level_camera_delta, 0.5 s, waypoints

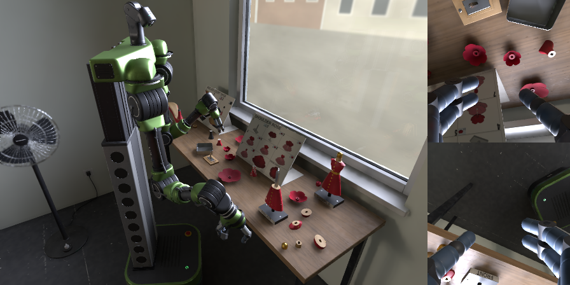R 62 794 680, 6 99 16, -93 0 37, 57, tips 0 -38 146, 12 36 146, -12 36 146. L 28 732 1489, 32 95 6, -15 -1 99, 49, tips 0 34 146, 12 -33 147, -12 -33 147. Base. Camera 1737, -1 49 87, 100 2 0

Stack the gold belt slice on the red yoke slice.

R500500500500500500501t500500500i500500500m500500500 L432528659502440503501t500500500i500500500m500500500 B500500500
